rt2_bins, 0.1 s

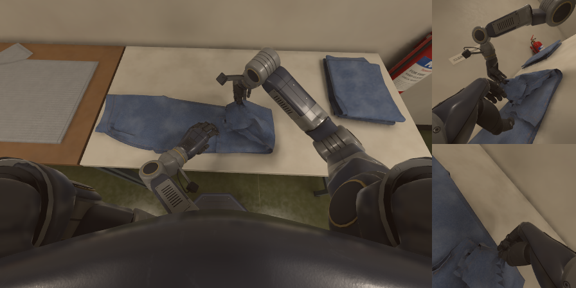R 517 -90 932, -16 -3 -99, 97 20 -17, 0, tips 13 41 125, 22 52 126, 1 51 125, -13 47 122, -28 49 109. L 351 18 913, 47 -40 -78, -60 51 -62, 47, tips 15 -16 124, 21 -78 125, 4 -78 125, -12 -79 122, -28 -80 109. Base. Head 0 66. Camera 92 -1 1458, 41 0 -91, 0 -100 0

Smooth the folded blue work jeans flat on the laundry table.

0 128 128 128 128 128 128 254 128 128 128 128 128 128 128 128 128 128 128 128 128 128 128 131 121 125 128 128 128 130 128 128 128 128 128 128 128 128 128 128 128 128 128 128 128 128 128 128 128 128
